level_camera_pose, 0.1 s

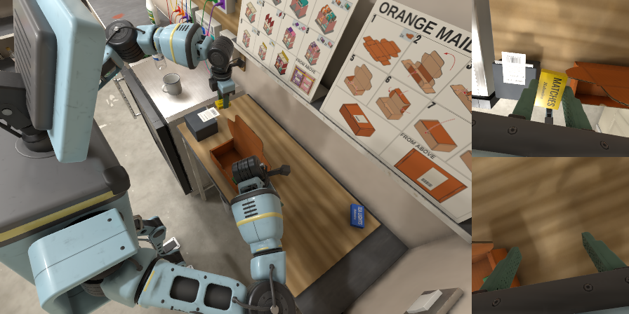R 118 713 337, 43 89 12, 37 -6 -93, 90. L -55 606 671, -2 100 5, 44 5 -90, 36. Base. Camera 1713, -1 83 56, 100 1 0
R530678334543589512537494407090 L486651418498600505544505410036 B500500500

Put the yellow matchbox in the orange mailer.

R541683329551586508523495403090 L480653406498600504554505416034
